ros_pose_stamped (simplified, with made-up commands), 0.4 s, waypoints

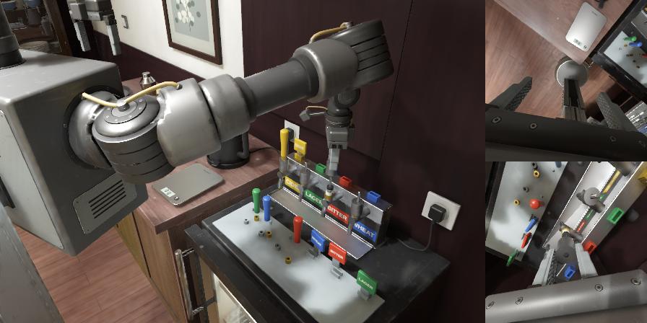R 587 -407 251, 0 0 -100, 93 37 0, 32. L 384 186 559, 0 0 -100, 0 -100 0, 110. Base. Camera -229 -616 766, 72 45 -53, 50 -86 -4
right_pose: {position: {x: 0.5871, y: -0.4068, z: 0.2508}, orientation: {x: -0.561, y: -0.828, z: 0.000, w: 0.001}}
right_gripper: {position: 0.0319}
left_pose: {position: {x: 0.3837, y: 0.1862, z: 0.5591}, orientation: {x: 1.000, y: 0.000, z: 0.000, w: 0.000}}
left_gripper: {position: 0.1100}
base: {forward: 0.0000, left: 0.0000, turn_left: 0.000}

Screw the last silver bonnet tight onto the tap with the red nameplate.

right_pose: {position: {x: 0.5863, y: -0.4064, z: 0.2193}, orientation: {x: -0.561, y: -0.828, z: 0.000, w: 0.002}}
right_gripper: {position: 0.0273}
left_pose: {position: {x: 0.3836, y: 0.1854, z: 0.5593}, orientation: {x: 1.000, y: 0.000, z: 0.000, w: 0.000}}
